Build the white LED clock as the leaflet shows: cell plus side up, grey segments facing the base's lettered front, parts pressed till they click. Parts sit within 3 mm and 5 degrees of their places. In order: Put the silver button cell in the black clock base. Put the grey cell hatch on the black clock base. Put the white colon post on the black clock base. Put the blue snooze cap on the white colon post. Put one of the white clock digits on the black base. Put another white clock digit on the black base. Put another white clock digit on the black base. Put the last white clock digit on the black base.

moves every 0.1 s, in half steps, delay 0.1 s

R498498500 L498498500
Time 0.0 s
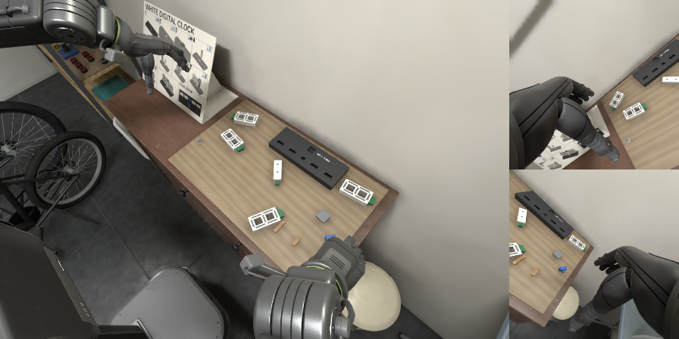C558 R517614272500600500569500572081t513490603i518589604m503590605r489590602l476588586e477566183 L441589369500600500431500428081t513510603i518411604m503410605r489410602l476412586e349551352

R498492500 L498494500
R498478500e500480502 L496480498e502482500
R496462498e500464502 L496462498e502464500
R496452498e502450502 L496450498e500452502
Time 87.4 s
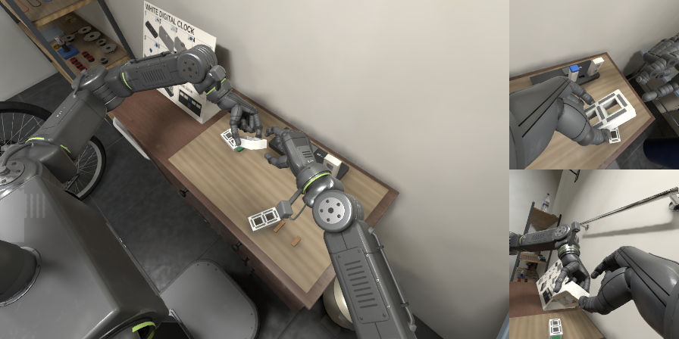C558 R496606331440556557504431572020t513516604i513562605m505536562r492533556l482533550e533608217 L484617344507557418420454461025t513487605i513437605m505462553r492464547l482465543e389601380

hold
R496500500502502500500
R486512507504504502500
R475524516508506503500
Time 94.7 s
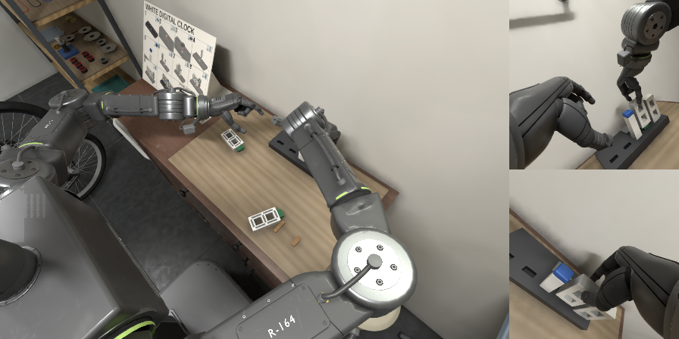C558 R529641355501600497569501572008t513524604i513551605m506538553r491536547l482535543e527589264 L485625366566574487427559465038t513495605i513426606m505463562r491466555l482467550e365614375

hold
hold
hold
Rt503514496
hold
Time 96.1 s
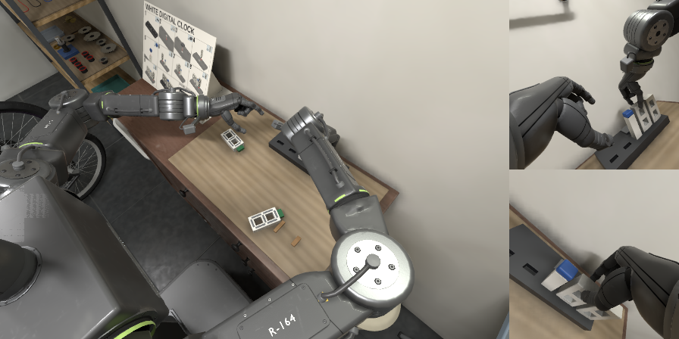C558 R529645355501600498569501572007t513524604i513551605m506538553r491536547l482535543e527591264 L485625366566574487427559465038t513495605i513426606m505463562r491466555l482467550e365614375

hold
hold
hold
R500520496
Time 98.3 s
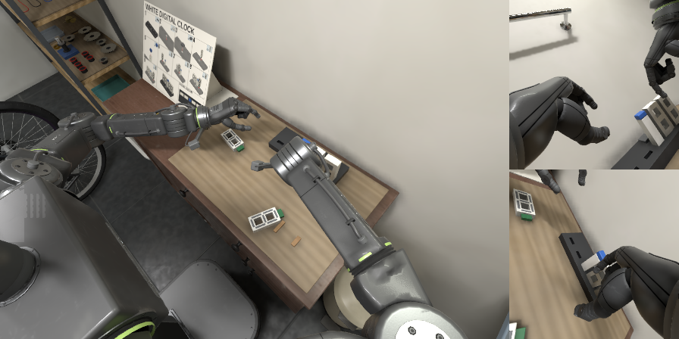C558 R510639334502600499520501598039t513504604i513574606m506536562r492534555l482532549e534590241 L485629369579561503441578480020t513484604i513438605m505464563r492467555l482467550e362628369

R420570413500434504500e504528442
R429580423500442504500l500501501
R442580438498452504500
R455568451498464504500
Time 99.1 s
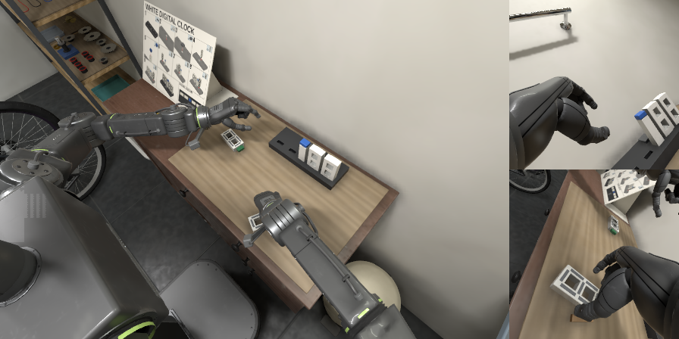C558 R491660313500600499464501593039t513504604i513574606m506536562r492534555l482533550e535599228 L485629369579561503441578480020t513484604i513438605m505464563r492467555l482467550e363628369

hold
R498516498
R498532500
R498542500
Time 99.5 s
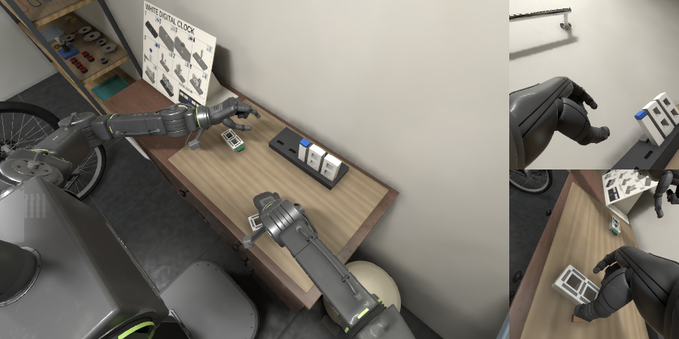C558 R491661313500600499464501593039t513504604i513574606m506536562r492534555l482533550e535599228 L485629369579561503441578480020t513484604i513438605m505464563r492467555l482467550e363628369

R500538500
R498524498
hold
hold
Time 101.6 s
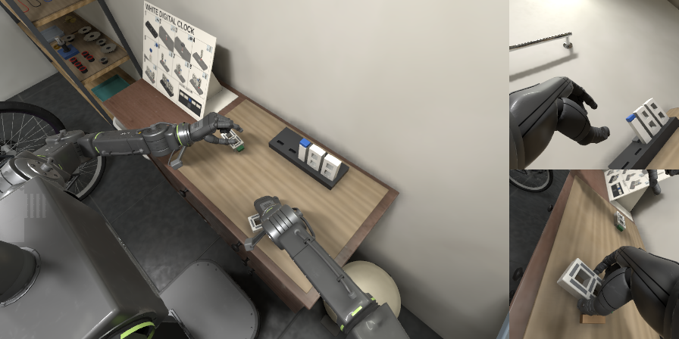C558 R490666313500600499464501593026t513513604i513566606m506536562r492534555l482533550e534603229 L474630359583555507446583486020t513484604i513438605m505464563r492467555l482467550e351635360

R500424534495506512500t501515498i501486498m500500497r500500497l500500498
R503424568491510523500t501517497i502484497l501500498
R503434600486514533500t501518497i502482496m500500497l501500498e496474586
R504446618485516539500m500500497r500500498l501500498e489488601
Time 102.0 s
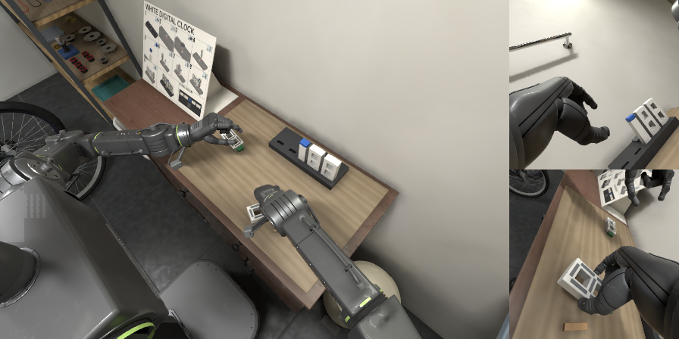C558 R491655318494600497467501594024t513514604i513565606m506536559r492534553l482533548e535598233 L474630358583555507446583486020t513484604i513438605m505464563r492467555l482467550e351635360

R504454624485518543500r500500498e481500607
R504456624485518543500m500500497r500500498l500500498e473514608
R504458622485518541500
R504460618487518539500m500500498r500500498l500500498
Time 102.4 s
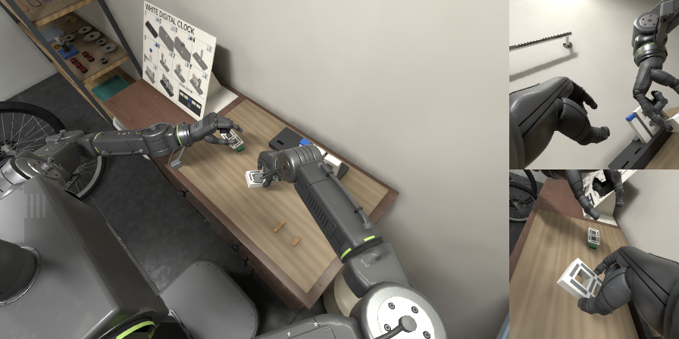C558 R491647339470595488475504597024t513514604i513564605m506536556r492534551l483533546e532596251 L474630359583555507446583486020t513484604i513438605m505464563r492467555l482467550e351635360

R503468602488516535500
R501476582490514529500m500501498r500501498l500501498
R501484548
R501494522498506506500
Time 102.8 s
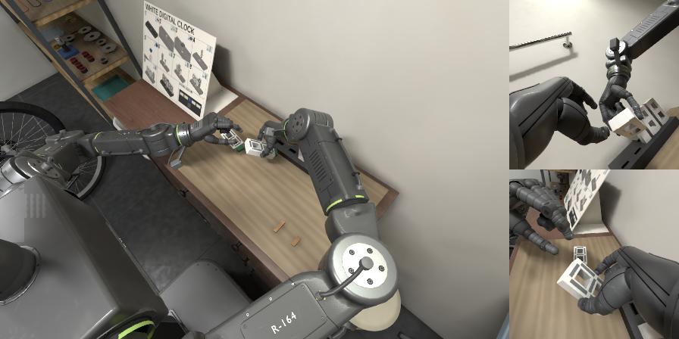C558 R490640358449584484483508598024t513514604i513564605m506537554r492534549l482534544e525600267 L474630359583555507446583486020t513484604i513438605m505464563r492467555l482467550e351635360

hold
Rr500501499l500501499
R500500496
L502500498
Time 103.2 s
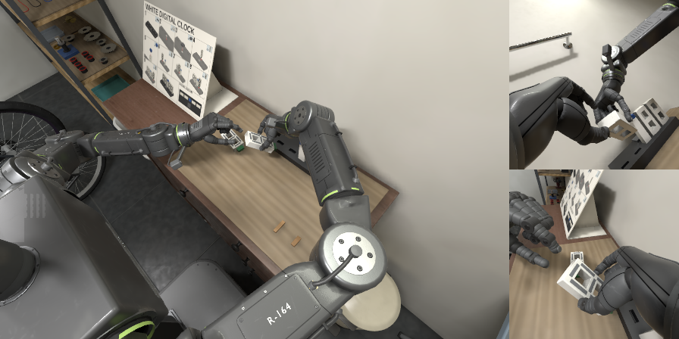C558 R490639361446583485485509598024t513514604i513564605m506537553r492535548l482534543e523600270 L474630359583555507446583486020t513484604i513438605m505464563r492467555l482467550e351635360

L516508499500500506500
L532518502501500510500
L542522503501500510500
L538522501
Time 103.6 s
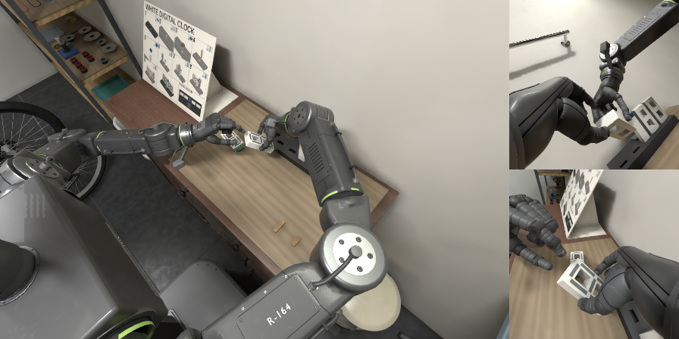C558 R490639361446583485485508599024t513514604i513564605m506537553r492535547l482535543e523600270 L476631359582557507444582486020t513484604i513438605m505464563r492467555l482467550e354635361

L524514498500500504500
hold
hold
hold
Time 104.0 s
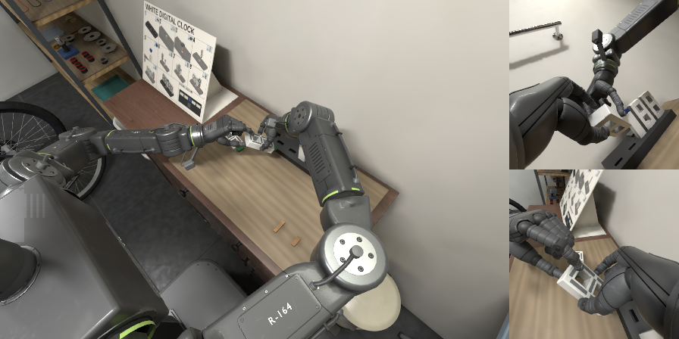C558 R490639361446583485485508599024t513514604i513564605m506537553r492535547l482535543e523600270 L481634359580560507442580486020t513484604i513438605m505464563r492467555l482467550e359636363

hold
R502498498 L502500498t500498500i500502500
Lt500496500i500504500
R502498498t501517497i502484497r499501499 L502498500i500504500
R502498498 L502498500t500496500i500504500
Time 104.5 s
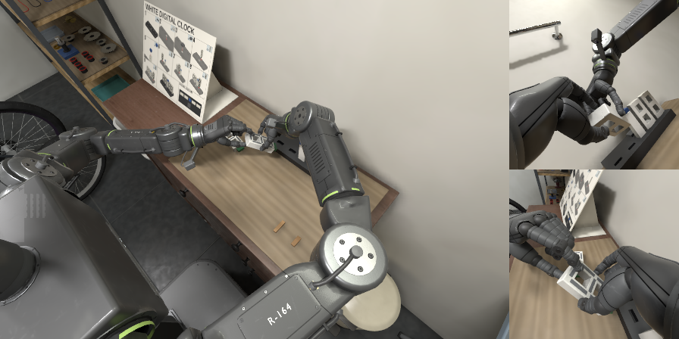C558 R491639361446583485485508599024t513514604i513564605m506537553r492535547l482535543e523600270 L481635359580560507441580486018t513482604i513439605m505464563r492467555l482467550e359636363

R504498498 L504498500t500497500i500504500
Lt500497500i500504500
R502500498 Lt500497500i500504500
Lt500497500i500504500
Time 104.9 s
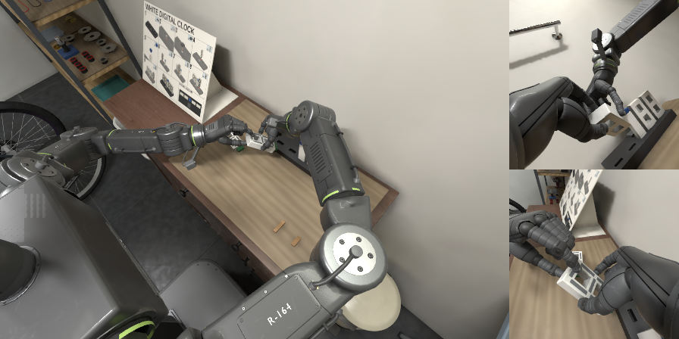C558 R491639361446583485485508599024t512514604i513564605m506537553r491536547l482535543e523600270 L482634360580560507441580486012t513478604i513444605m505464563r492467555l482467550e360636363

R500498498 Lt500497500i500505500
Lt500501500i500501500
Lt500495499i501506498m500500499
Lt501489497i502511496m500500497r500500498l500500498
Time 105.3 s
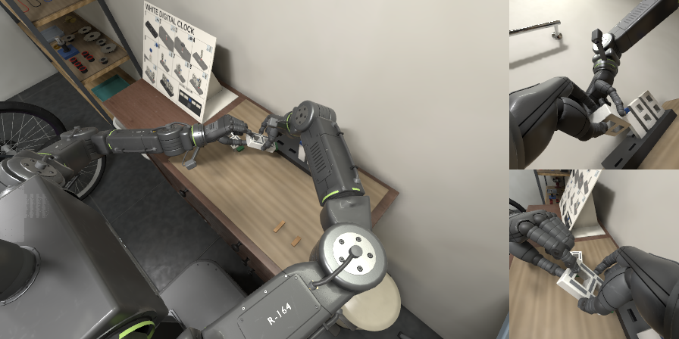C558 R491639361446583485485508599024t512514604i513564605m506537553r491536547l482535543e523601270 L482634360580560507441580486009t513477604i513447606m505464563r492467555l482467550e360636363

Lt501485495i502514495l501500498
Lm500500497r500500497
R500498496 Lt501485496m500500497l501499498
Lt501486496r500500498
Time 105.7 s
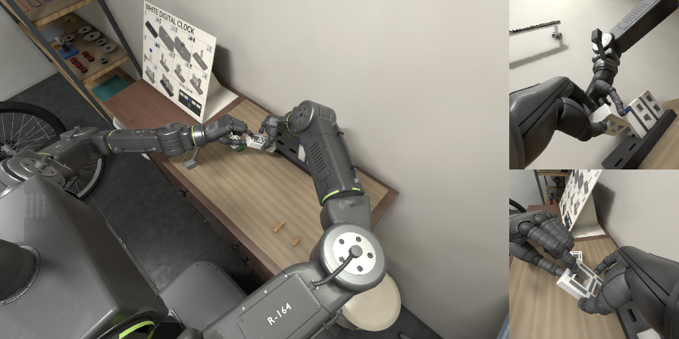C558 R491639361446583485485508599024t512514604i513564605m506537553r491536547l482535543e523601270 L482634360580560507441580486007t513475604i513448605m505463560r492467553l482467548e360636363

Lm500500497r500500498l500500498
Lr500500498l500500498
hold
Lm500500498r500500498l500500498
Rt501508499i501492499
Rt500499500i500499500
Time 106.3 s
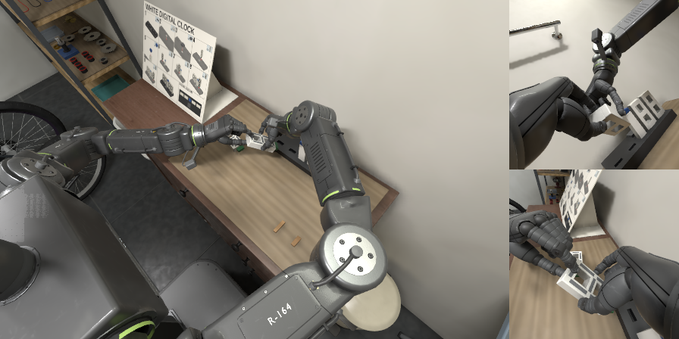C558 R491639361446583485485508599024t512514604i513564605m506537553r491536547l482535543e523601270 L482634360580560507441580486007t513475604i513448605m505463555r492467549l482467544e360636363

R502496498i500501500 Lm500499498r500499499l500499499
Rt500499500i500501500
R504492498t500498500i500502500
R506488500t500497500i500502500
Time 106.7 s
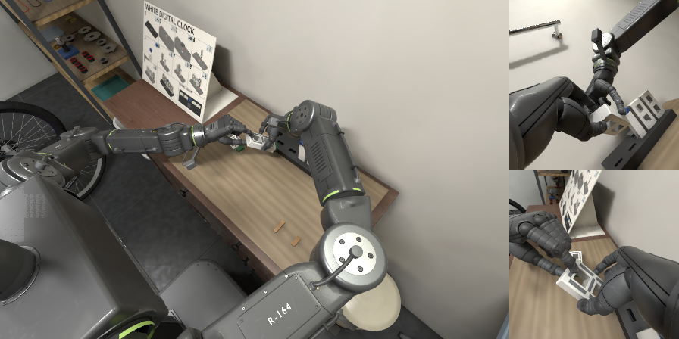C558 R492639361446583485485508599027t513512605i513567606m506537553r491536547l482535543e523600270 L482634360580560507441580486008t513475604i513448605m505462553r492466548l482466543e360636363

R514474501t500492500i500508500m500499503r500499503l500499503 Lr500499499l500499499
R526456502500502500500m500500505
R535444486500514498500m500500505r500498506l501498505e515464479 L508496497496496506500e515484517
R537442455500532494500m500500505r500499503l500499503 L522496499491488521500
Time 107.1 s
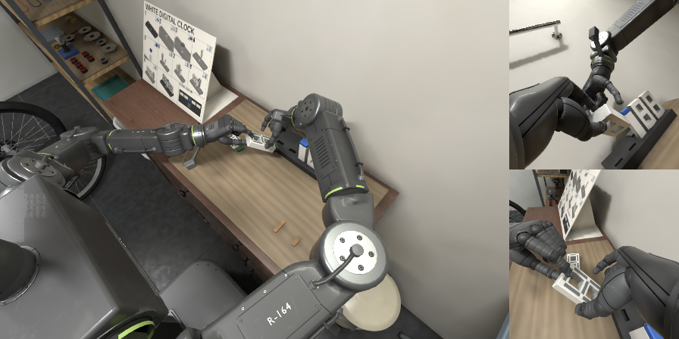C558 R495634361446583485486509599038t512505605i513574606m506537557r491535549l481534545e523599271 L482635360580560507441580486008t513475604i513448605m505462553r492465547l482465543e360636363

R535468423501552490500m500500504l500500502 L538492499484476535500r499499499
R532506404501562488500m500500504r500500502l500500501 L552492499479468549500
R525540396501568488500l501500501 L558492498476464560500
R521560394501568488500l501500501 L560494498474464564500
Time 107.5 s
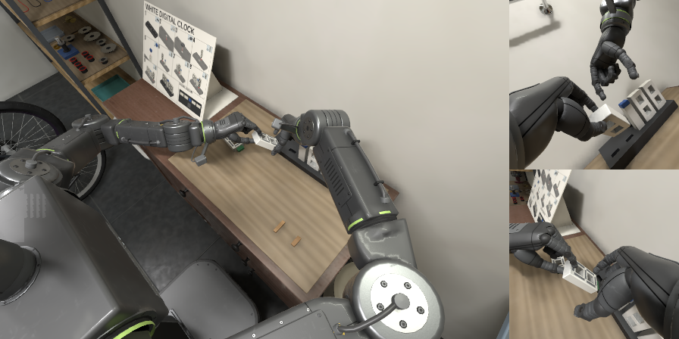C558 R501631350449586501516508598040t513504605i513575606m506537562r491534553l481533548e531590255 L489634361564576510430564469008t513475604i513448605m505462553r491464547l482465542e370631369

R516570403501562490500r500500502l501500501 L560494500474464566500
R512580415501554492500l500500501 L562494498474464566500e663422509
R510582433500544494500 L564494496474464566500e651358514
R507576449500534494500 L562496502476462564500e639310505
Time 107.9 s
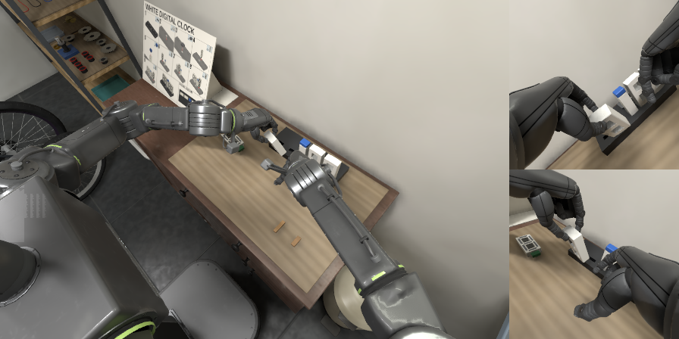C558 R505643334459589519551505586040t513504605i513575606m506537562r491534555l482533549e534588236 L498635361529596506421527445008t513475604i513448605m505462553r491464547l481465542e396624373

R504556468500522496500 L555504512482466553500e615328486
R501530482 L544520521488474535500e583382476
L529526520493486518500e551442481
L515520513e525476486
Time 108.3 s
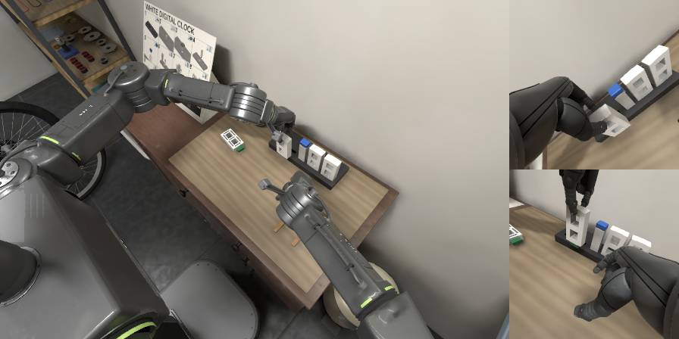C558 R506653329463590524561504579040t513504605i513575606m506537562r491534555l482533549e535594232 L507638362499600498429498430008t513475604i513448605m505462553r491464547l481465542e417596372

L504508506
hold
hold
hold
hold
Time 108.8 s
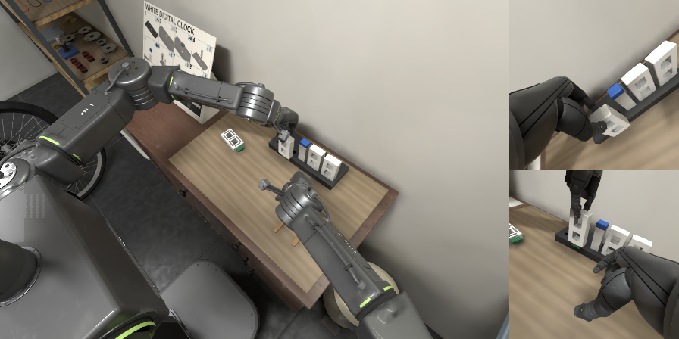C558 R506653329463590524561504579040t513504605i513575606m506537562r491534555l482533549e535594232 L509640363498600497430496429008t513475604i513448605m505462553r491464547l481465542e420593371

hold
R496500502
hold
hold
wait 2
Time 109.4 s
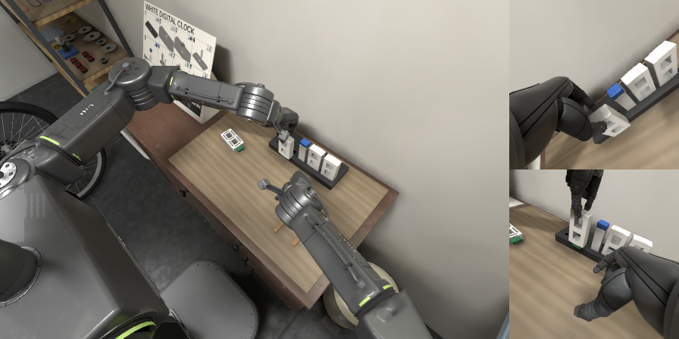C558 R506653330463590524561504579040t513504605i513575606m506537562r491534555l482533549e535594232 L509640363498600497430496429008t513475604i513448605m505462553r491464547l481465542e420593371

L509500513500500498500e508490495
L522502527500500496500e512486493
L530504534e519490489
L528502530e517494489
L517502519e515500491
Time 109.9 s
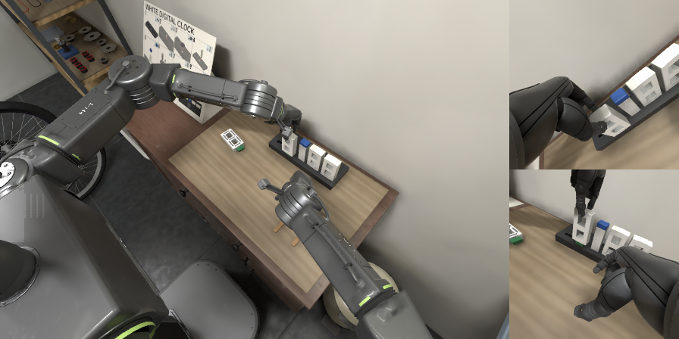C558 R506653330463590524561504579040t513504605i513575606m506537562r491534555l482533549e535594232 L512640367499600496430497429008t513475604i513448605m505462553r491464547l481465542e421591370

L507500510e508504495
L500502502
hold
L498504500
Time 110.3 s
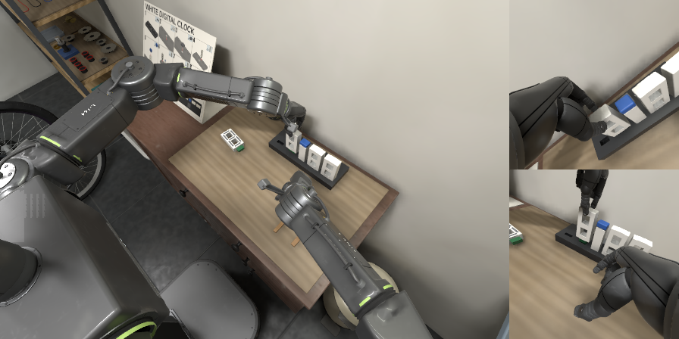C558 R506653329463590524561504579040t513504605i513575606m506537562r491534555l482533549e535594232 L514641369499600496430497429008t513475604i513448605m505462553r491464547l481465542e423591369

L498506500
L498506500
hold
hold
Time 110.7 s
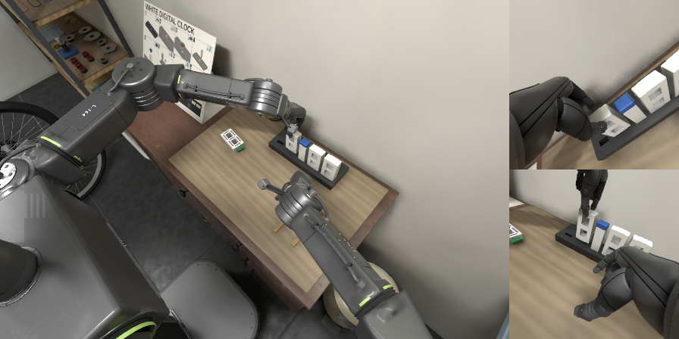C558 R506653329463590524561504579040t513504605i513575606m506537562r491534555l482533549e535594232 L514642369499600497430497429008t513475604i513448605m505462553r491464547l481465542e423592369

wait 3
L496498498
hold
L496498500
hold
hold
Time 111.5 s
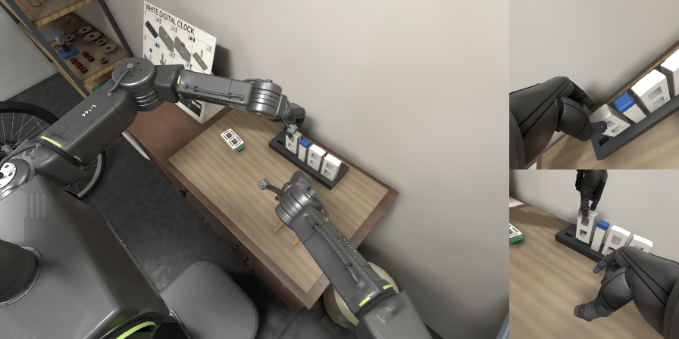C558 R506653329463590524561504579040t513504605i513575606m506537562r491534555l482533549e535594232 L514642369500600497430497429008t513475604i513448605m505462553r491464547l481465542e423592369

hold
L498504498t503479492i504520492l500500501
L498514498t503475490i504523490
L498522498i501524489
L496528500i497524488
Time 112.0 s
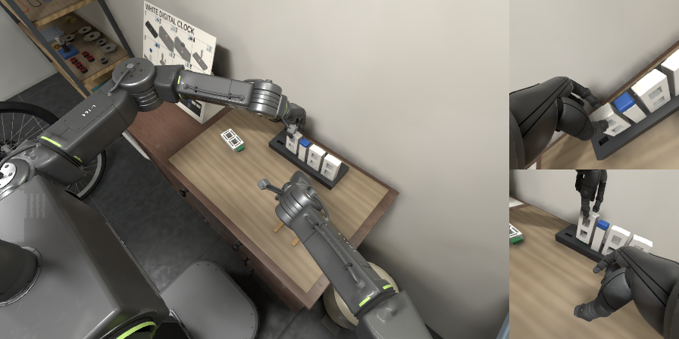C558 R506653329463590524561504579040t513504605i513575606m506537562r491534555l482533549e535594232 L514643369500600497430497429007t516475604i521449605m505462553r491464547l481465543e423592369

L498524500i501524489l501500500
L496520500
L498520500
R500500502500502500500 L498520500
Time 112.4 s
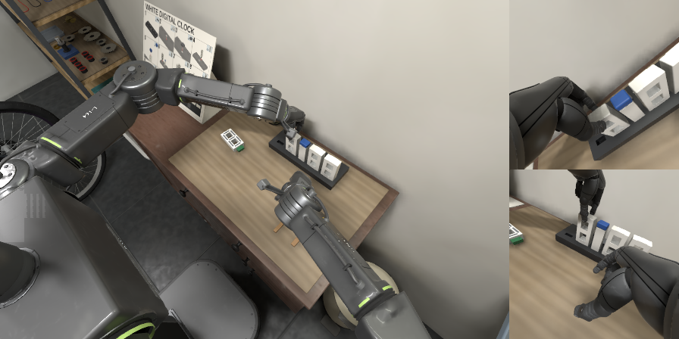C558 R506653329463590524561504579040t513504605i513575606m506537562r491534555l482533549e535594232 L514645369500600497430498429006t512474604i514448605m505462553r491464547l482465543e423594369

L498520500
L498520500
hold
R500500500 L498520500
hold
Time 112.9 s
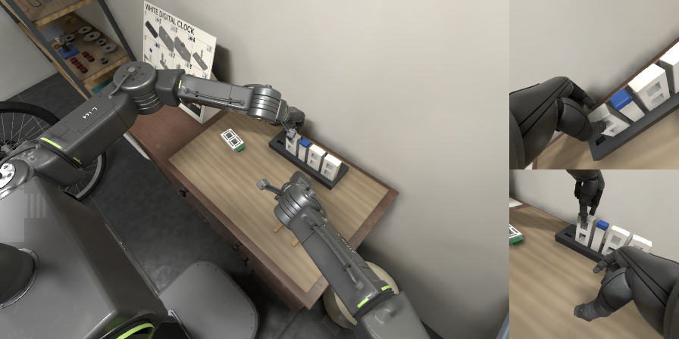C558 R506653329463590524562504578040t513504605i513575606m506537562r491534555l482533549e535595232 L514646369500600497430498429006t512474604i514448605m505462553r491464547l482465543e423594369

hold
R484502523500502500500 L498516500t501487496i501513495
R465506548500506498500e494508565 L498512500t500499500i500500501
R445510576500510498500e487512601 L498508500t500501500i500499500
R432512591500512496500 L496500500t501501500i501499500
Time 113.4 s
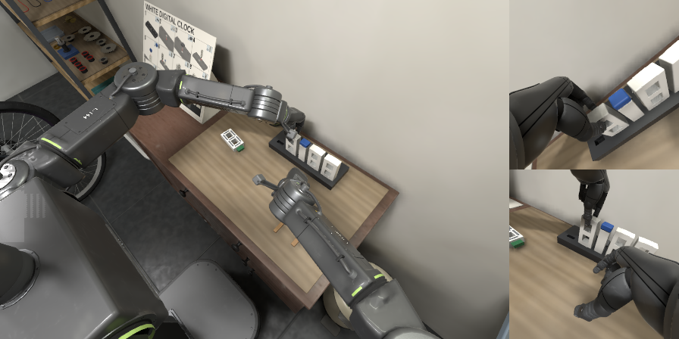C558 R503653334464590525564504577040t513504605i513575606m506537562r491534555l482533549e535595236 L514647369500600497430497429009t512476604i513447606m505462553r491464547l482465543e423595369

R424510599502514496500 L496486498t500501500i500498500
R421510602502516496500e455526631 L496476498t500502500i500497500
R419512602502516498500e444526628 L492454501500502498500t500507500i500492500m500501503r500500502l500501502
R421512602502516498500e432522627 L484432505500504496500m500500505r500501503
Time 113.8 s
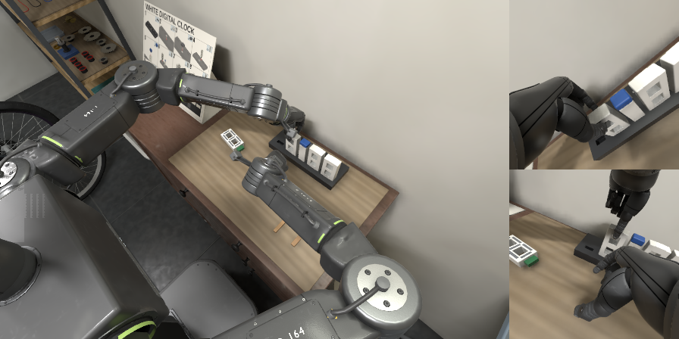C558 R490656351468591527570503572040t513504605i513575606m506537562r491534555l482533549e530599257 L514645370500600497430497429012t512478604i514445605m505462553r491464547l482465543e423594369

R421514602502516496500e424520619 L455420521501512488500i499494500m500500505r500502506l501502505
R421512602502516496500 L424420535501522478500t500502500m500500505r500501503l500501503
R422512599502514496500 L397428549500528470500m500501504l500500503
R424510597502514496500 L385432554498532468500m500501504r500500502l500500501
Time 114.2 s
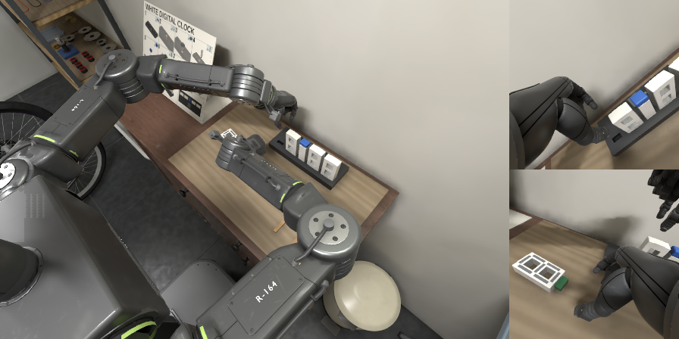C558 R477658369472591530576502565040t513504605i513575606m506537562r491534555l482533549e517602278 L506632374508600497424504435021t512484604i513438605m505463559r491466552l482467547e413589374

R435510584502512496500e409536572 L383436556498532466500l501500501e328504532
R450508565502510498500e419544554 L385438556500534466500l501500501
R470504538e448536530 L387438554500534466500r500500502
R487502515502504500500 L391442551500532468500l500500501
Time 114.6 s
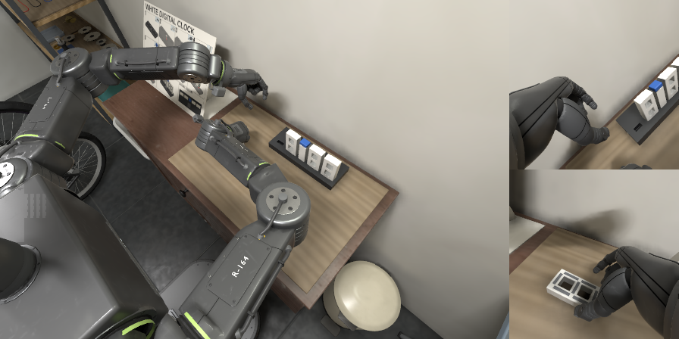C558 R466660383475592532580501560040t513504605i513575606m506537562r491534555l482533549e501607291 L487621383527596493415520451021t512484604i513438605m505464562r491466554l482467549e384590380

L405448544498528472500
L422458537498522476500
L451472523499514484500
L477486512
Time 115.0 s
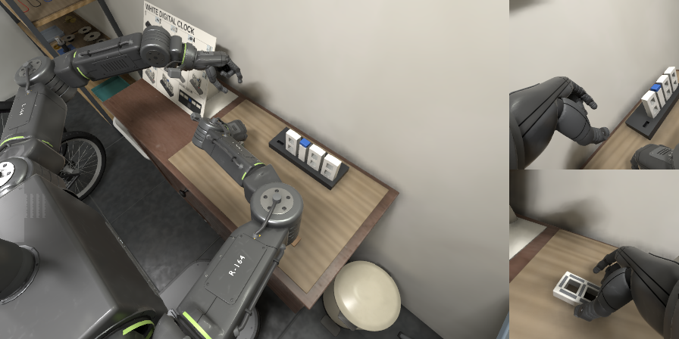C558 R465660385476591532581500559040t513504605i513575606m506537562r491534555l482533549e498610293 L472612391541591488413534464021t512484604i513438605m505464562r491466555l482467549e362591377

hold
hold
hold
hold
hold
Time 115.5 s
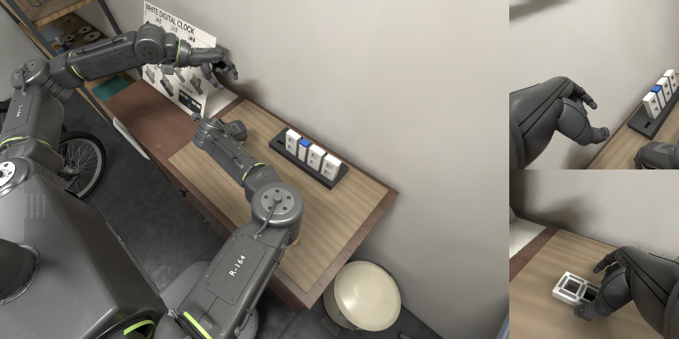C558 R466660385476591533581500559040t513504605i513575606m506537562r491534555l482533549e499610293 L470612392542590487413536466021t512484604i513438605m505464562r491466555l482467549e359592376

L502500494
R502498496
hold
hold
hold
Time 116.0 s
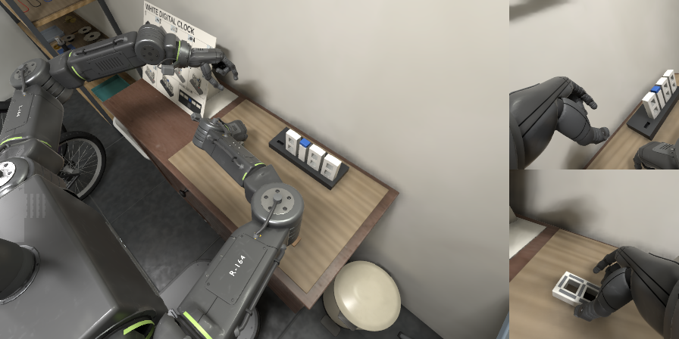C558 R466660384476591533581500559040t513504605i513575606m506537562r491534555l482533549e499610293 L470612392542590487413536466021t512484604i513438605m505464562r491466555l482467549e359592376

R500514496e494522498
R500530496e491542493
R500542496
R500538496
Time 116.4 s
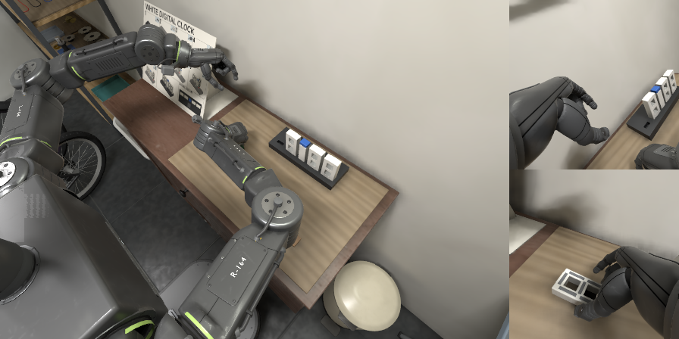C558 R466663384476591532581500559040t513504605i513575606m506537562r491534555l482533549e498613292 L470612391542590487413536466021t512484604i513438605m505464562r491466555l482467549e359592376

R500524496
L500498496
R500502498
hold
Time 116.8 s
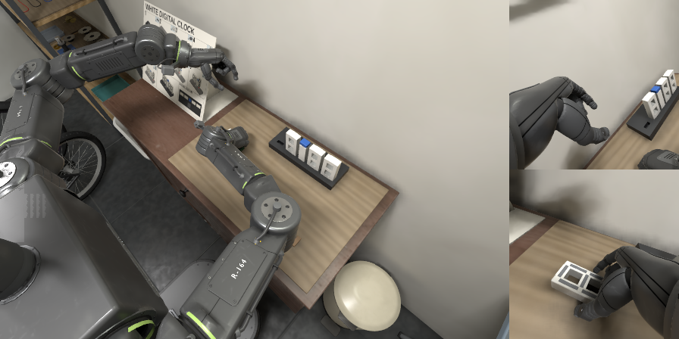C558 R466668384476591533581500559040t513504605i513575606m506537562r491534555l482533549e497617291 L470612391542590487413536466021t512484604i513438605m505464562r491466555l482467549e359592376

hold
R500498496t500502500i500498500
Rt500504500i500496500 Lt501495500i501505500m500500499
Lt500499500i500501500m500499500
R500498498t500504500i500496500 Li500499500
R500496498t500503500i500496500 Lm500500501
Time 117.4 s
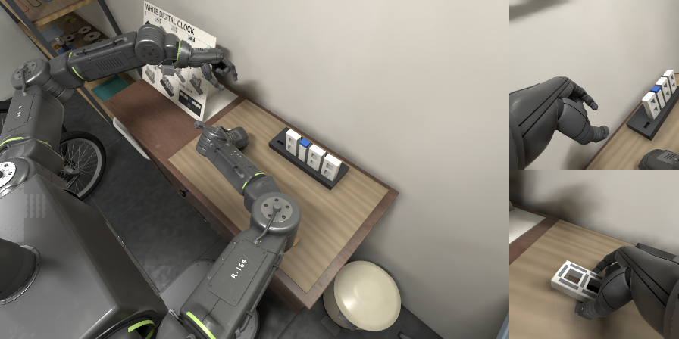C558 R466668384476591533581500559035t513507605i513571606m506537562r491534555l482533549e497617291 L470612391542590487413536466017t513482604i513440605m505464562r491466555l482467549e359592376

Rt500503500i500496500
R500492498t500504500i500496500
R500484498t500504500i500495500
R500462498t500504500i500495500
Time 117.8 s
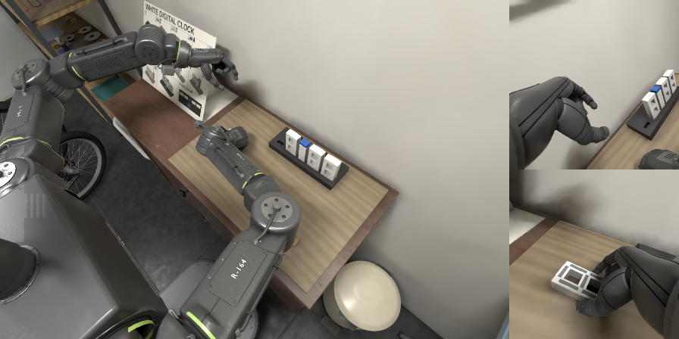C558 R466667384476591533581500559029t513510605i513567606m506537562r491534555l482533549e497617291 L470612391542590487413536466020t512483604i513438605m506463563r491466555l482467549e359592376

R504438494502498502500t500500499i500497500
R520420477505492510500t500506499i500494499m500500499e551462477
R537414457507484522500t501513499i501488498m500500497r500500498l501500498
R560418438510476533500t501518497i501484496
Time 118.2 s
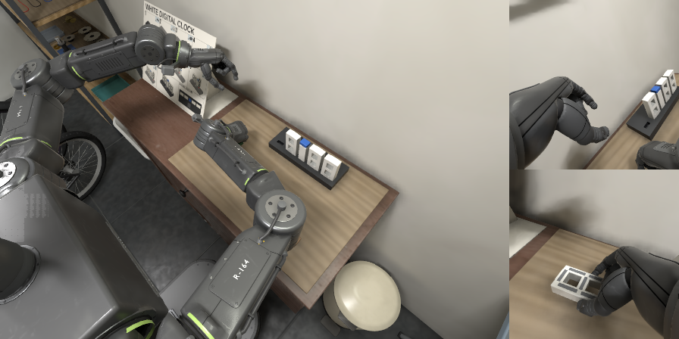C558 R466659383474591533580501560027t512511604i513564606m506537562r491534555l482533549e501613290 L470612392542590487413536466020t512483604i513438605m506463563r491466555l482467549e359592376

R571426427511470541500m500500497r500500498 L503498492500502500500
R579430419513468545500t501518497i502482496m500500497r500500498l501500498 L510500469501512490500
R579434417513466547500r500500498 L518500441501522478500
R579434417515466547500m500500497r500500498l500500498e570498375 L528502410500534466500
